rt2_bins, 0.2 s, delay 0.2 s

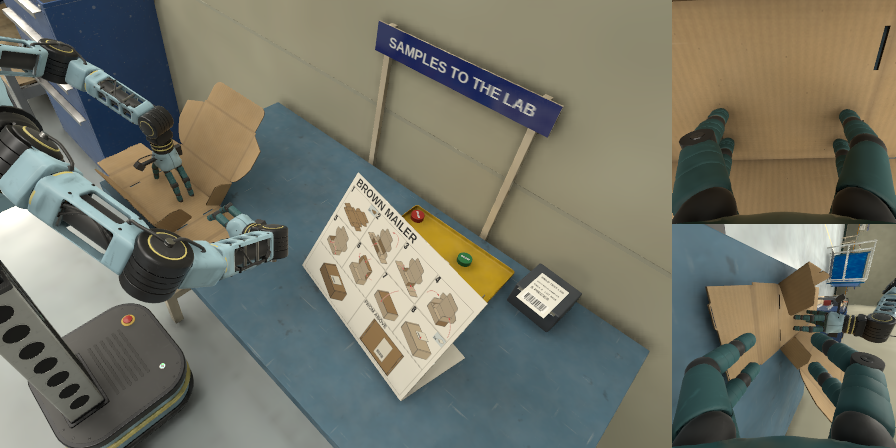R 388 -260 97, -5 88 -47, -2 47 88, 57, tips 19 -37 131, 19 36 131, -19 36 131, -19 -36 131. L 412 50 15, 0 0 -100, -1 100 0, 112, tips 19 66 131, 19 -66 131, -19 -66 131, -19 66 131. Base. Camera 18 -972 956, 51 45 -73, 71 -70 6

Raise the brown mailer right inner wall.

0 126 126 121 128 128 128 119 128 128 128 128 128 128 128 128 128 128 128 128 128 128 128 128 128 128 25 128 128 128 128 128 128 128 128 128 128 128 128 128 128 128
